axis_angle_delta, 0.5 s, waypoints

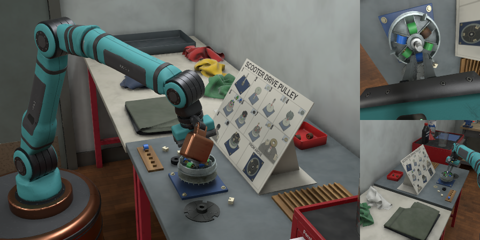R 779 -393 99, 18 9 -98, 87 46 20, 15. Base. Camera 942 -1606 786, -16 89 -42, 98 17 -1

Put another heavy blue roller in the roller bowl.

position: -0.1 0.0 -0.5; rotation: -0.52 0.85 0.00 3.6; gripper: 0.0
base: 0.0 0.0 0.0
